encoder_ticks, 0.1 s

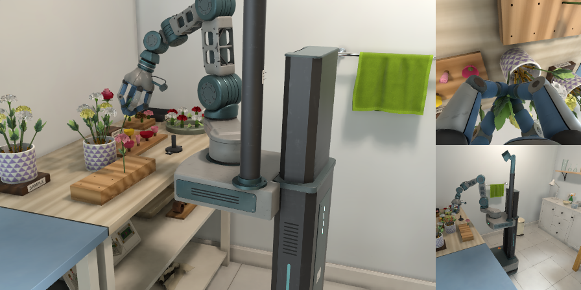R joints 52 -34 -2 127 -28 38 -41, 515 -112 994, 32 28 -90, 65 63 43, 0, tips 0 -11 154, 7 0 152, 0 5 155, -9 0 153. Torso joints 584. Base. Camera -454 1178 1385, 41 -86 -31, -90 -43 1
2642,1666,2022,3495,1728,2485,1576,0,0,-11,154,7,0,152,0,5,155,-9,0,153,584,0,0,2048

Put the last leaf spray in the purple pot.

2612,1662,2040,3488,1745,2466,1592,0,0,6,144,-15,-4,136,-1,-28,126,18,-2,132,584,0,0,2048
